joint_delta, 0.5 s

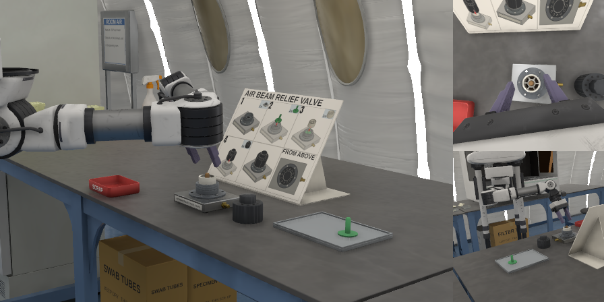R joints 22 91 -85 110 -112 77 57, 728 314 121, 42 28 -86, 54 -84 -1, 60. Torso joints 643. Base. Camera 231 -1321 464, 31 93 -18, 95 -32 0

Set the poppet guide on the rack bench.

R503474464499462476504500 B500500500
